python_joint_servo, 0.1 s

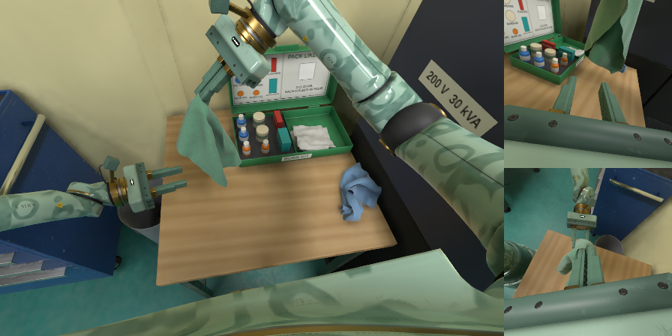R joints 62 19 -42 92 122 -105 -29, 469 4 411, -9 73 -67, 87 39 31, 2. L joints 70 44 -120 83 20 49 15, 445 108 183, 22 -96 -18, -97 -23 2, 35. Torso joints 442. Base. Head -11 56. Camera 105 -14 687, 55 -11 -83, -20 -98 0
right.servo_j([1.083, 0.331, -0.725, 1.613, 2.130, -1.840, -0.509])
right.gripper.move(0.002)
left.servo_j([1.220, 0.771, -2.087, 1.457, 0.353, 0.849, 0.270])
left.gripper.move(0.035)
torso.move(0.442)
base.move(0.000, 0.000, 0.000)
head.move(-0.199, 0.980)

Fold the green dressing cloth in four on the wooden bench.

right.servo_j([1.082, 0.331, -0.725, 1.613, 2.131, -1.840, -0.509])
right.gripper.move(0.005)
left.servo_j([1.211, 0.647, -2.108, 1.244, 0.233, 1.070, 0.290])
head.move(-0.198, 0.980)
